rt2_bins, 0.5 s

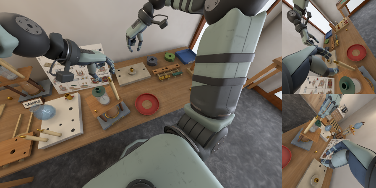R 494 -236 361, 0 0 -100, 28 96 0, 10, tips 13 23 105, 13 55 105, 5 36 62, -8 34 55. L 398 -54 369, -1 -6 -100, -28 96 -5, 42, tips 12 -14 104, 19 -69 105, 5 -69 105, -9 -34 56. Base. Head -32 57. Camera 114 -37 630, 46 -28 -84, -52 -85 0

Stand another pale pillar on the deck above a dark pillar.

0 128 128 128 128 128 128 225 128 128 128 128 128 128 128 128 128 128 128 128 134 189 135 130 128 164 127 128 128 128 129 131 128 128 130 128 128 128 128 128 128 128 128 128
